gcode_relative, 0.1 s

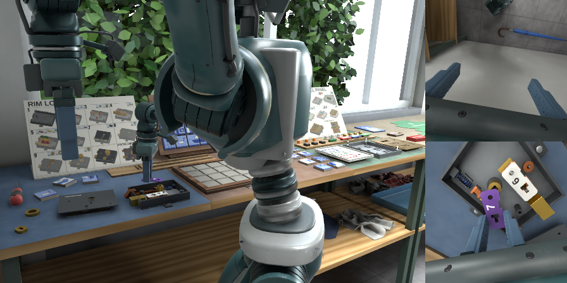R 373 -235 62, 3 0 -100, -23 97 -1, 25. L 252 299 319, -1 -1 -100, -64 76 0, 110. Base. Camera -84 737 452, 24 -94 -25, -97 -25 2

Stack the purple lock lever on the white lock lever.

T1 G91 G1 X-7.6 Y8.6 Z0.1 A-0.2 B0.7 C5.8 S0.3
